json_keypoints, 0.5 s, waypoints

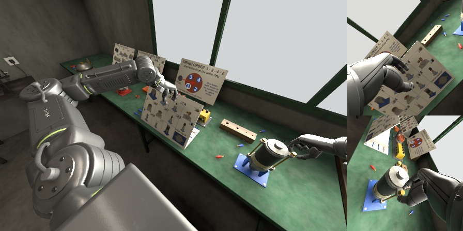R 579 -171 248, 0 0 -100, 53 85 0, 10, tips 13 24 104, 13 55 105, 5 37 60, -8 33 54, -18 33 49. L 454 357 317, 0 0 -100, -98 17 0, 33, tips 12 -16 105, 20 -62 105, 5 -63 106, -8 -34 55, -18 -33 50. Base. Camera 117 52 665, 55 45 -70, 64 -77 0
{"right": {"points": [578.3, -170.4, 368.1, 570.8, -183.6, 248.1, 586.7, -158.2, 248.1], "thumb": [12.6, 23.7, 104.3], "index": [12.8, 55.4, 104.8], "middle": [5.5, 37.1, 59.5], "ring": [-8.1, 33.3, 54.4], "little": [-18.0, 32.8, 49.1]}, "left": {"points": [454.1, 357.0, 437.5, 427.6, 361.3, 317.5, 480.2, 352.0, 317.4], "thumb": [12.4, -16.3, 104.7], "index": [19.7, -61.9, 105.2], "middle": [4.9, -62.7, 105.6], "ring": [-8.1, -33.8, 55.1], "little": [-18.2, -33.0, 50.3]}, "base": [0.0, 0.0, 0.000]}

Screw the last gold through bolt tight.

{"right": {"points": [578.6, -170.8, 367.4, 572.7, -180.5, 247.5, 584.9, -161.7, 247.4], "thumb": [12.6, 27.9, 104.3], "index": [12.9, 49.7, 105.5], "middle": [5.5, 37.0, 62.0], "ring": [-8.1, 33.4, 54.7], "little": [-17.9, 32.8, 49.8]}, "left": {"points": [454.2, 357.3, 437.5, 427.3, 361.5, 317.6, 480.4, 352.1, 317.4], "thumb": [12.3, -16.3, 104.7], "index": [19.6, -61.8, 105.2], "ring": [-8.1, -33.5, 54.6], "little": [-18.0, -33.0, 50.4]}, "base": [0.1, 0.1, 0.000]}
